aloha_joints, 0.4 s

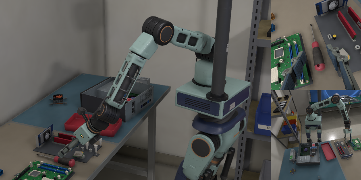R joints -82 62 -6 86 -71 37 -49, 340 571 74, 68 13 -72, 17 -99 -1, 58. Torso joints 436. Base. Camera -775 1574 945, 56 -73 -38, -79 -61 0
[-1.424, 1.074, -0.107, 1.507, -1.237, 0.647, -0.861, 0.42, 0.436, 0.000, 0.000, 0.000]

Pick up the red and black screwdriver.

[-1.442, 1.086, -0.125, 1.515, -1.264, 0.641, -0.828, 0.42, 0.436, 0.000, 0.000, 0.000]
